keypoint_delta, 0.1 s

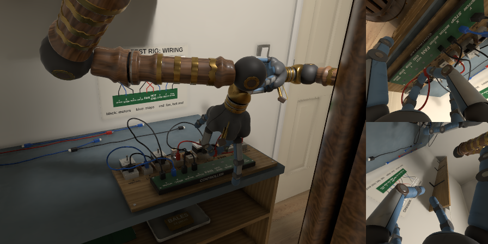R 212 198 971, -99 0 -15, 0 -100 0, 23, tips 0 -21 179, 146 0 157, 0 22 179, -143 0 160. L 104 380 719, -19 92 35, -88 0 -47, 5, tips 0 11 178, 115 0 177, 0 -13 178, -118 0 177. Base. Camera 451, 0 37 93, 100 -1 0

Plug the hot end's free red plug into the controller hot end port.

R499500500500495499500504499t500500500i500500500m500501499r497500497 L499501499505499503497499498t500469476i501500500m500544461r499500500 B500500500
